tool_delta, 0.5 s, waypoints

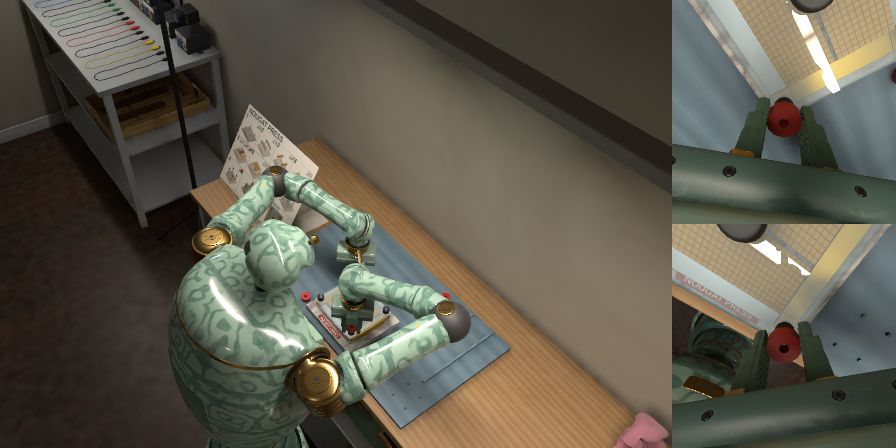R 75 1401 974, 0 100 1, 99 0 -12, 28. L 90 1400 1166, 0 100 0, -99 0 13, 29. Base. Camera 2354, 2 71 70, 100 -2 0

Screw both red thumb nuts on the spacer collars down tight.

R499500499501500619490 L500500501500500618489 B500500500
